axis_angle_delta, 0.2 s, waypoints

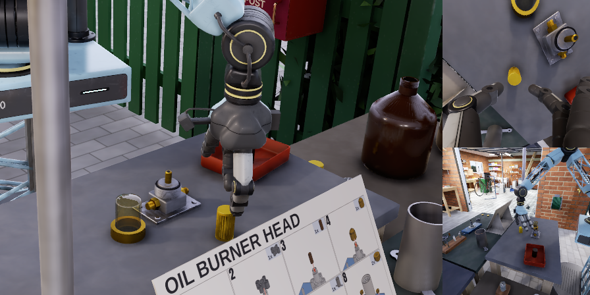R 596 219 91, -4 2 -100, -92 39 5, 50, tips 0 -38 176, 30 123 159, 0 35 178, -30 124 157. Camera 1458 -407 688, -74 51 -44, 54 84 7

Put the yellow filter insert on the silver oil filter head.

position: -0.3 -1.3 -1.2; gripper: 5.0; thumb: 0.0 0.0 0.0; index: 0.0 0.2 -0.2; middle: 0.0 0.0 0.0; ring: 0.0 0.0 0.0
